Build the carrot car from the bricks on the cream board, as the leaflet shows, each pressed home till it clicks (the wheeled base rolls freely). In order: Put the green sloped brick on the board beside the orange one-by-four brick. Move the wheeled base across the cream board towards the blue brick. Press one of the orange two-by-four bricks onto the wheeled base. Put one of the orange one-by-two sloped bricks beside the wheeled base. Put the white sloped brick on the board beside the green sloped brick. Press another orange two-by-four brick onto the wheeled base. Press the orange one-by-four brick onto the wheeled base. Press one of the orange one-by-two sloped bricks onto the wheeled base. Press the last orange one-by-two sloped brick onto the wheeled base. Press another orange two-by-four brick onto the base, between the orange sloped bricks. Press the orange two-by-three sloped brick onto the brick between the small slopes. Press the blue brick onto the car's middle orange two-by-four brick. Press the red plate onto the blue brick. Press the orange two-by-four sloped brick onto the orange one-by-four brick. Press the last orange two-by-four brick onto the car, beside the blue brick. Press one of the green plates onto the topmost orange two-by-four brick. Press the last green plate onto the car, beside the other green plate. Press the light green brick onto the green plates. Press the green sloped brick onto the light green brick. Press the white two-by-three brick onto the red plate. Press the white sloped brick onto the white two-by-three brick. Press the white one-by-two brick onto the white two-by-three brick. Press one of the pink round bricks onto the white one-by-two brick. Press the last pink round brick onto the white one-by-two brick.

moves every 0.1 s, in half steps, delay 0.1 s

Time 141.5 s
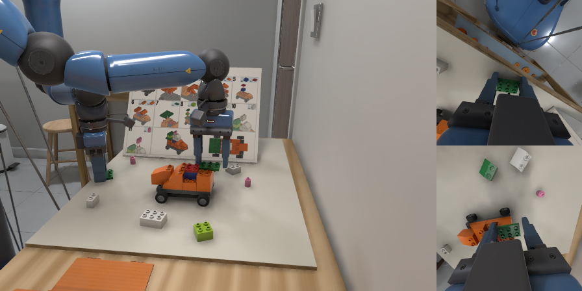C522 R497581421500600500599500487054e420517399 L422598439500600500471500596047e370543499

R499462493500522500500
R499468484501546498500
R496484474502568495488
R496494470504580495500
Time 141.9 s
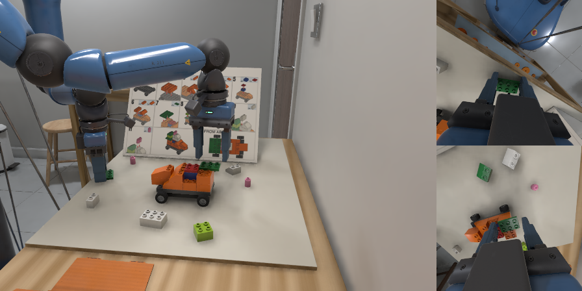C522 R497575419501600500595499468054e420518398 L422598439500600500471500596047e370543499

R498496471506582496500
R501498470506582496500
R498500471506582496500
R498502471506582496500
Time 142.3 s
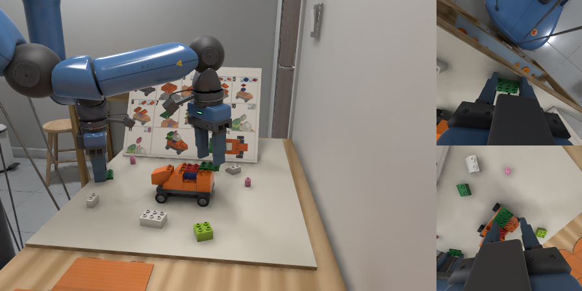C522 R497574412505600502559499420042e416522394 L422598439500600500471500596047e370543499

R498502471508582497500
R498502471508582497500
R498502471510582498500
R496504470510582498500
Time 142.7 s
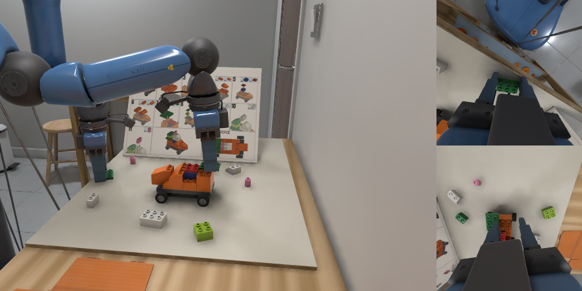C522 R496574406510599503501503400042e413525391 L422598439500600500471500596047e370543499

R498504471510582498500
R498504471512582499500
R498504471514582498500 L501496498
R498506471514582498500 L507474494498496499500
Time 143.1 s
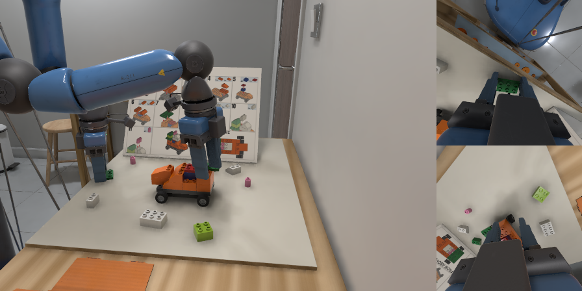C522 R496575399513599504443511419042e410528387 L422598439500600500471500596047e370543499

R498508471514580498500 L519450491497490497500
R498506471516580499500 L547438479494480495500
R496506470518580499500 L575438466491468491500
R498510471517580501500 L596444453489458491500
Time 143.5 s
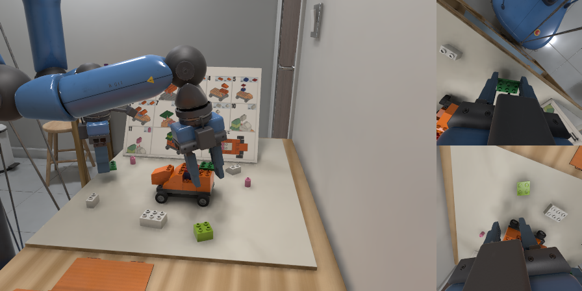C522 R496576393518598506407519469042e406530384 L427589436502600497463504593047e372544495

R501510470517582501500 L609452448488454492500
R498510471518582499500 L615460449489452495500
R498512471520580500500 L615466449493450497500
R498514471522578501500 L615470449496448500500
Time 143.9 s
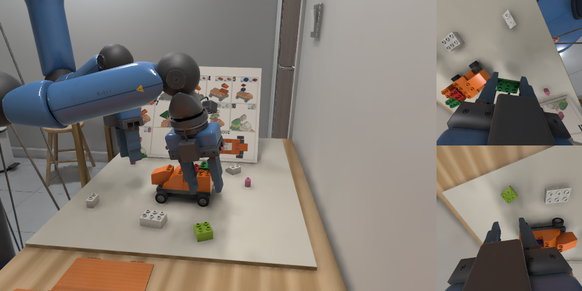C522 R495579386522597507407519531042e403532382 L450578426509599491435513575047e387544481

R496514470522578501500 L615476449498448505500
R497518472522578501500 L615484449500448509500
R499522473522574501500 L610490451504450511500
R499526478517558501500 L599498457506454511500
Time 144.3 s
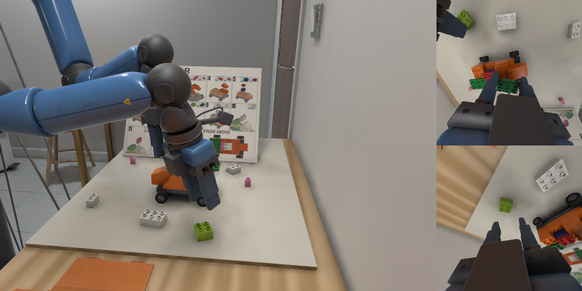C522 R495582380526596509441508580042e400534379 L476573414508599493410511543047e409537465

R498528486511540500500 L583506463506462511500
R498516495504520500500 L558516474505474509500
R498504499 L533522484504484506500
R500498500500500500500 L514518493502492501500
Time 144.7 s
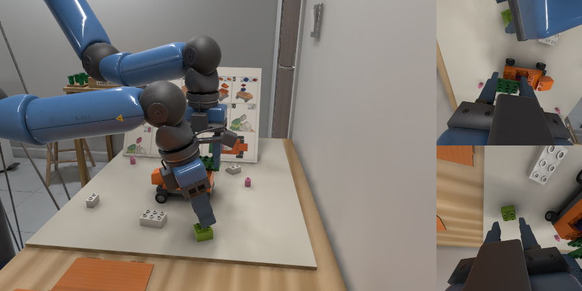C522 R494587376528596509469500595042e398535378 L494574406501600499401501516047e428523453

hold
L498500499500500500500
hold
hold
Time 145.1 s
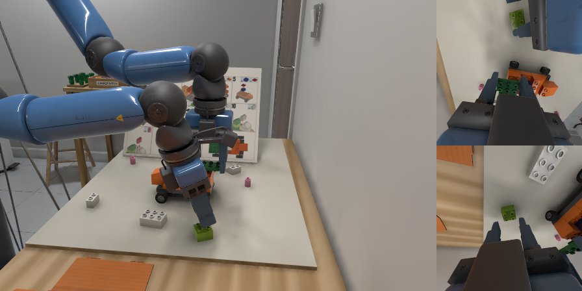C522 R494587376528596509470500595042e398535378 L496576405500600500401500512047e431520451

hold
hold
L497500501
hold
hold
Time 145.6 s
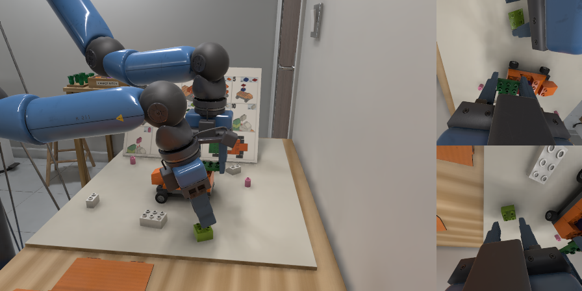C522 R495587376528596509469500595042e398535378 L496577405500600500401500512047e431520451

hold
R497512501 L495502498
R497526501 L493504497498502499500
R499532502 L494506499
R500530500 L497508501
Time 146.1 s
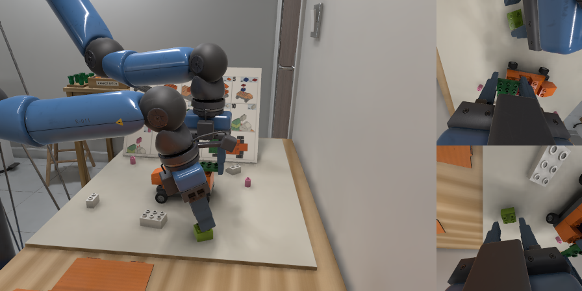C522 R494590376528596509469500595042e398535378 L495577405500600500401500513047e430521451

R500524500 L500510500
R500516500 L500508500
R500508500 L497504501
L497500503
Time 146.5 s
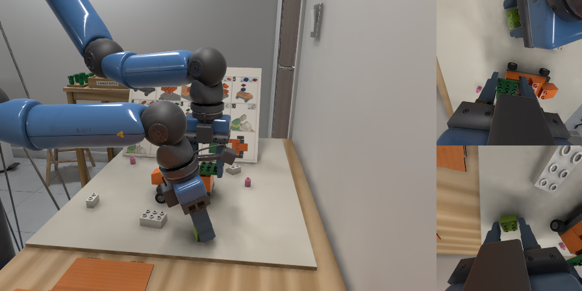C522 R494596376528596509469500595042e398535378 L495579405500600499401500513047e430521452

L497500503
L499502502
L500506500
L500508500
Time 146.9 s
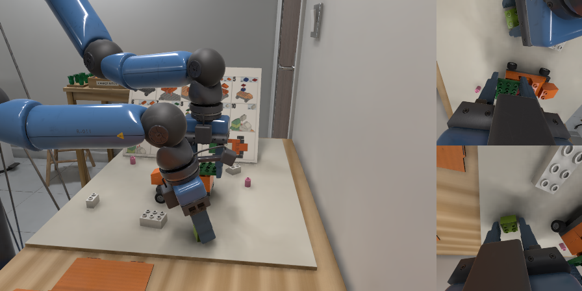C522 R494596376528596509469500595042e398535378 L494579405500600499401500513047e429522452

L499510502
L497514501
L499518502
L500518500
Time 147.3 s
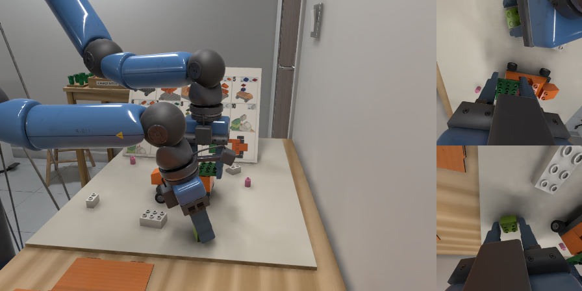C522 R494596376528595509469500595042e398535378 L494580405500600500401500513047e429522452

hold
L497516501
hold
hold
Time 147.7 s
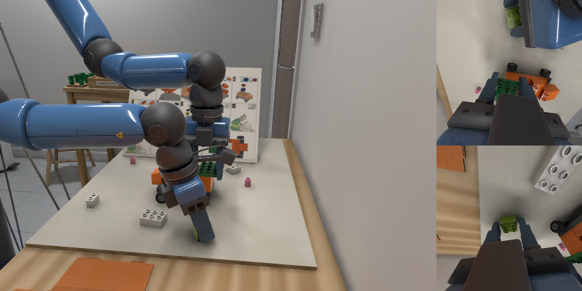C522 R494596376528596509469500595042e398535378 L495580405500600500401500513047e430522452

hold
hold
R503502499
hold
hold
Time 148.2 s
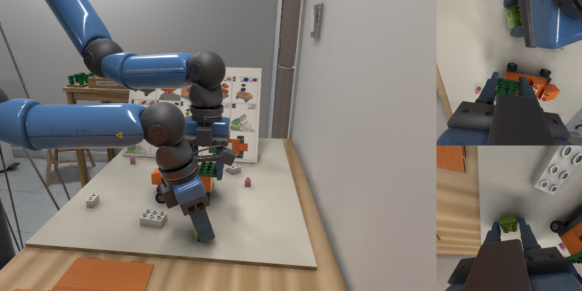C522 R494596376528596509469500595042e398535378 L495580405500600499401500513047e429522452

R503500499 L497508501
R503500499500500500460 L497502501502500501510
R502500501500500500460 L497500501502500501507
R500500500500500500460
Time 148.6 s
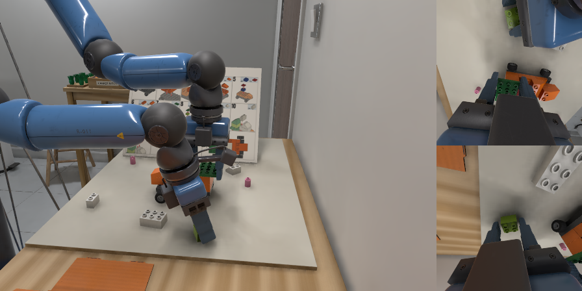C522 R495596376528595509469500595042e398535378 L494580405500600500401500513048e429522452

hold
hold
R499500502500500500469
R500500500 L500496500
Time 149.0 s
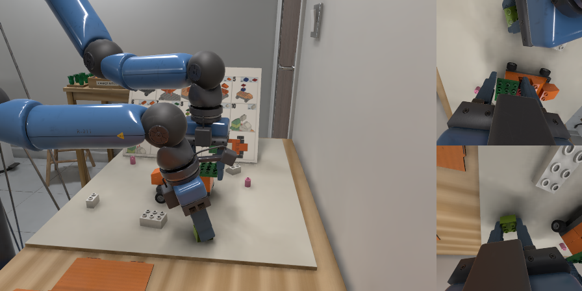C522 R494596376528595509469500595031e398535378 L494581406500600500401500513054e429522452

L501478503498498499500
R500496500500498500500 L500462509497494497500
R498474504500496500500 L498464530495474491500
R500448511499492502500 L493476549491454485460
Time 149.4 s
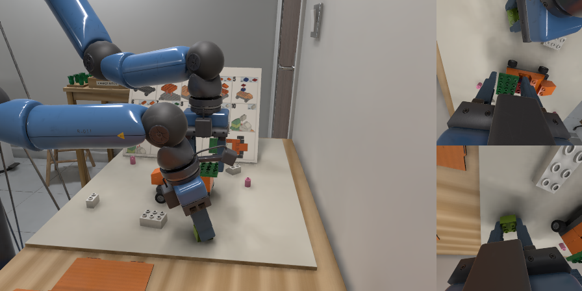C522 R495595376528596509468500595030e399535378 L495575407502600499400502509054e428523453

R502432529498478504500 L488486556486440483460
R504426548497460503500 L481492551482434481460
R505430571498440505500 L474496539478434481500
R508436585498426505500 L468498527475436482460
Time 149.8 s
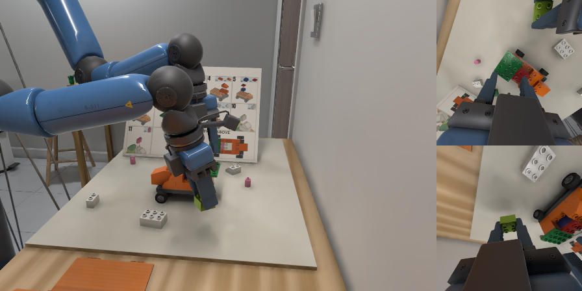C522 R495580384524596513448501585030e401533379 L491572418518598492408514463043e417533463

R510450590500422504500 L460502515472436485464
R510464590504422502500 L453506501471438487500
R506480584505428498500 L451508491470444489500
R505494572505438498500 L454508486471452491500
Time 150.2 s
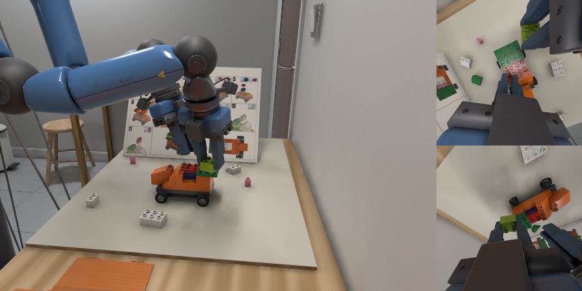C522 R497570404511596524409499542030e411527384 L482573420535592484437510423003e401541473

R504512550505456498500 L464512483478466495500
R504522530505474498500 L474514486486478496500
R501518513503488499500 L488510492495488498500
hold
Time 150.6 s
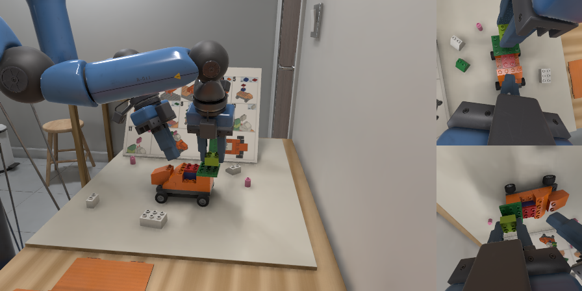C522 R498573414504595529401500514030e416523388 L475575417544588480458500409000e390544478

R501500498
R501500498500500500500
hold
L497500501
R500498500 L498508499497500501500
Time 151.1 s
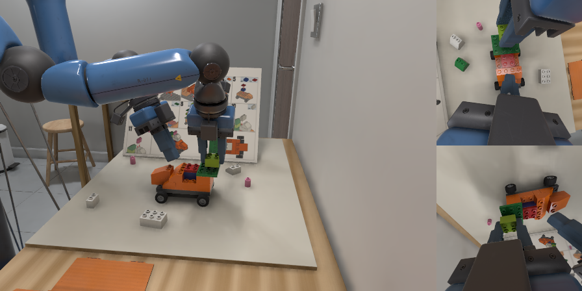C522 R498574414504596529401500513030e417522388 L475575417544588480458501409000e390544478

L498514499
L500514500
L500512500
hold
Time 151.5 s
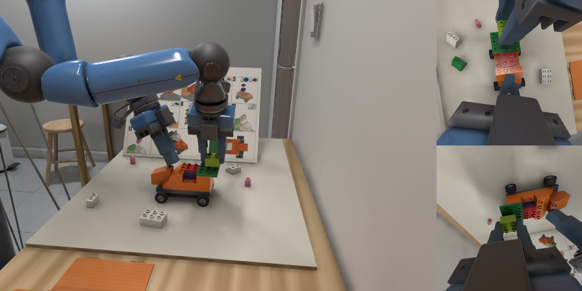C522 R498573414504596529401500513030e417522388 L475578417543588479458499409000e389544479

L497506501
hold
hold
hold
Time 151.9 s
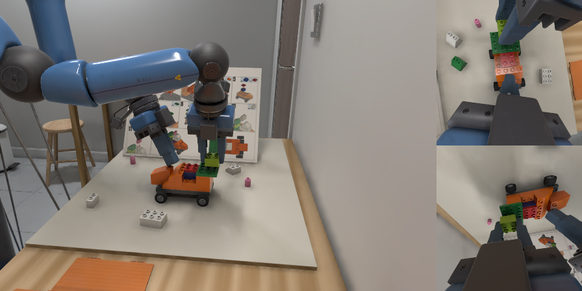C522 R498573414504596529401500513030e417522388 L475578417544588479458499409000e389544479

hold
hold
R499502502
R499504502
R499506502
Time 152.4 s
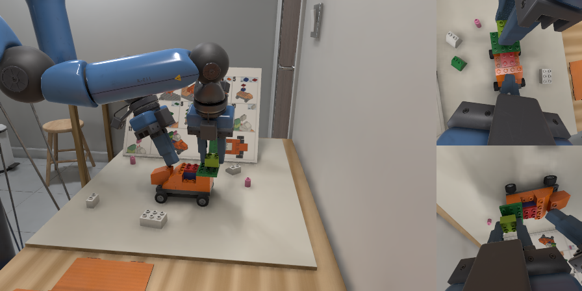C522 R498574414504596529401500513030e417523388 L475578417544588479458499409000e389544479

R500506500
R500508500
R500510500
R501508503
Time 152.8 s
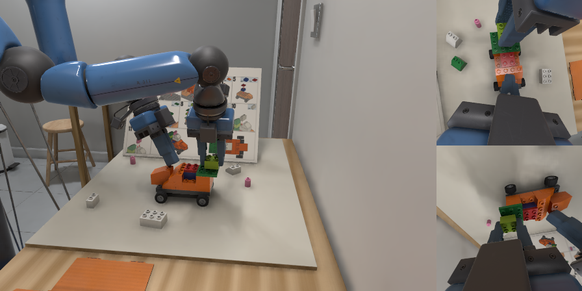C522 R498575414504596529401500513030e416523388 L475578417544588479458499409000e389544479

R502504505
R500508504
R499514502
R500520500
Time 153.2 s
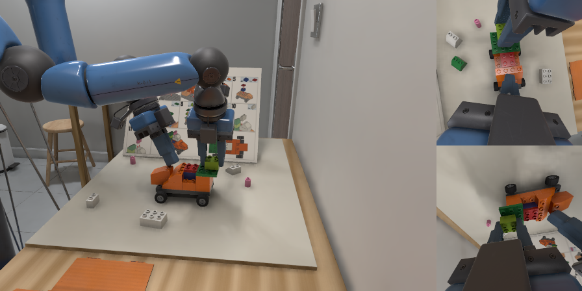C522 R498576414504596529401500513030e417522388 L475578417544587479458499409000e389544479

R500524500
hold
hold
hold
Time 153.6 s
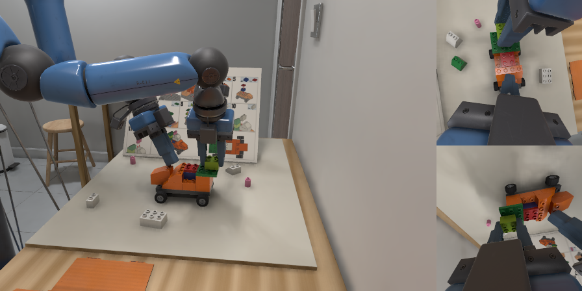C522 R498576414504595530401500513030e417522388 L474578417544587479458499409000e389544479

R498524499
R498524499
hold
hold
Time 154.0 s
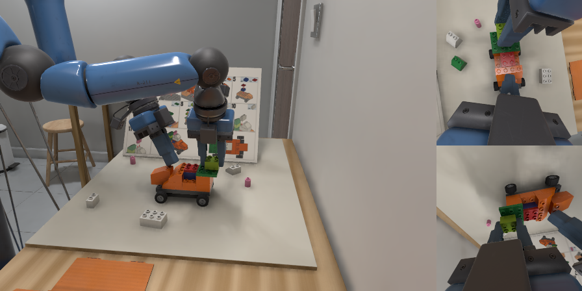C522 R498576414504595530401500513030e417522388 L474578417544587479458499409000e389544479

hold
hold
R498512499
R498502499
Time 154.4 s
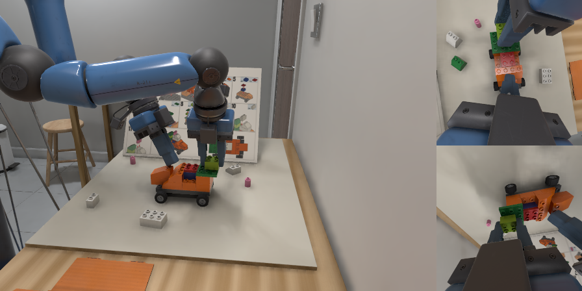C522 R498576414504595530401500513030e417522388 L474578417544587479458499409000e389544479

R500494500
R500488500
hold
R500496500
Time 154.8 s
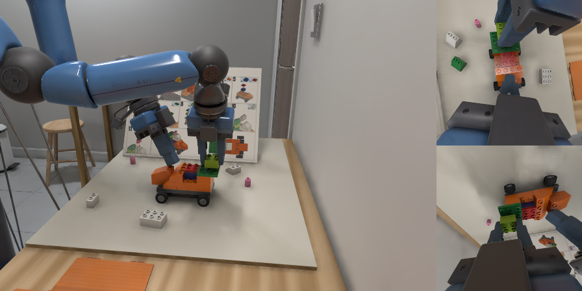C522 R498574414504596529401500513030e416523388 L475578417544588479458499409000e389544479

hold
hold
R501504498
R502506496501498498500
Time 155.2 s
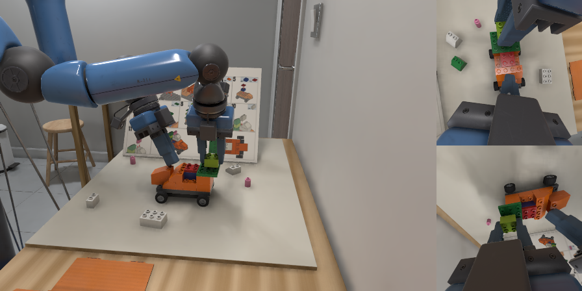C522 R498574414504596529401500513030e416523388 L475578417544588479458499409000e389544479

R502508496
R501510498500500500500
R499508502
R500504504
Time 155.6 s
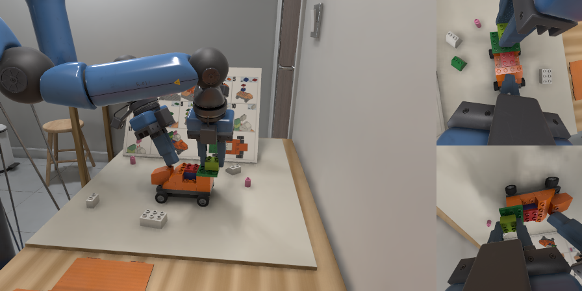C522 R498576414504595530401500513030e416523388 L475578417544588479458499409000e389544479

R501504507
R501504507
R501510503
R499514502
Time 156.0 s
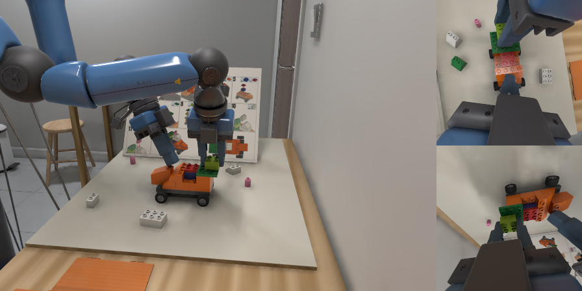C522 R498576414504595529401500513030e416523388 L475578417544588479458499409000e389544479

R498520499
R499524497
hold
hold
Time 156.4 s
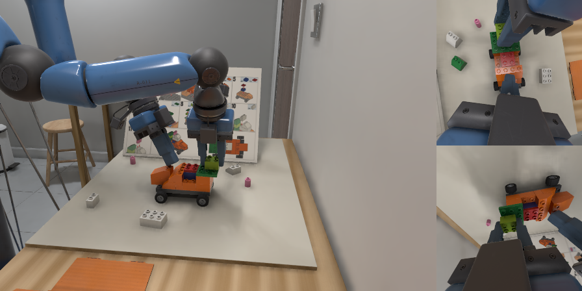C522 R498576415504595530401500513030e417522388 L474578417544587479458499409000e389544479

R499512497
R499502497
R499494497
R500488500
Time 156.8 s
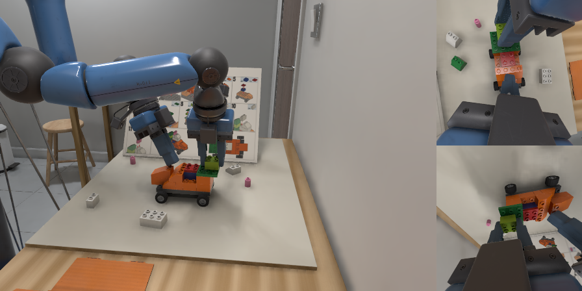C522 R498576414504595530401500513030e416523388 L475578417544587479458499409000e389544479

R500490500
hold
hold
hold
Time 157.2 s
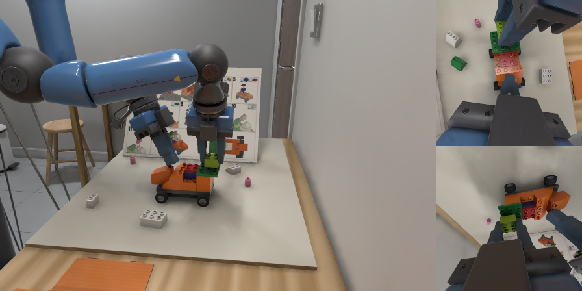C522 R498574414504595530401500513030e416523388 L475578417544588479458499409000e389544479

R501502498
R502506496
R500510496
R500510500
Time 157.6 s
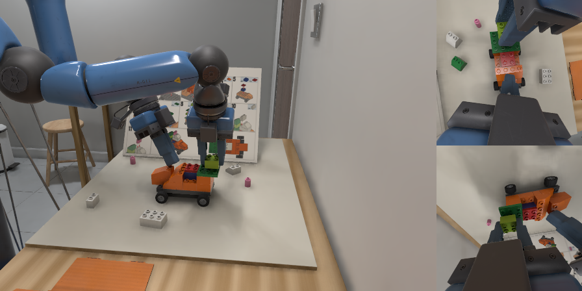C522 R498575414504595530401500513030e416523388 L475578417544588479458499409000e389544479

hold
R500504504
R501504507
R501504507
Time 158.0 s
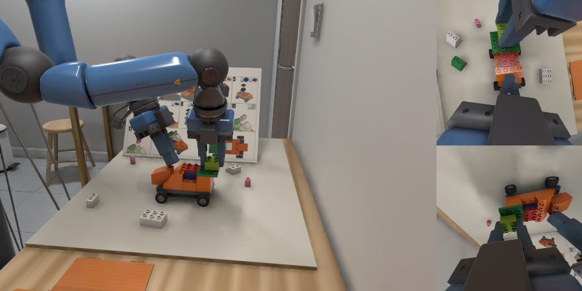C522 R498576414504595530401500513030e416523388 L475578417544588479458499409000e389544479

R501508503
R501512503
R500516500
R501520498
